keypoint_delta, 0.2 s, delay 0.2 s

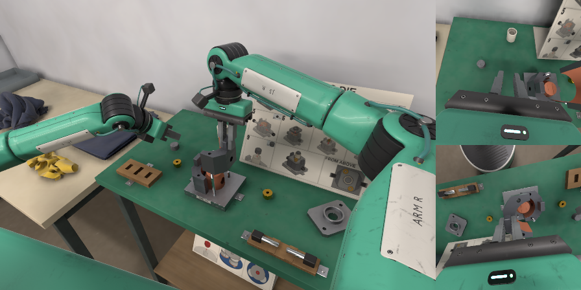R -12 428 557, -8 99 -12, -85 0 53, 14. L -178 474 679, 44 73 52, 77 0 -64, 23. Base. Camera 622, -5 61 79, 100 9 0

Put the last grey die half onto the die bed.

R500505497487499510510499496 L500500499503499498496499504 B500500500
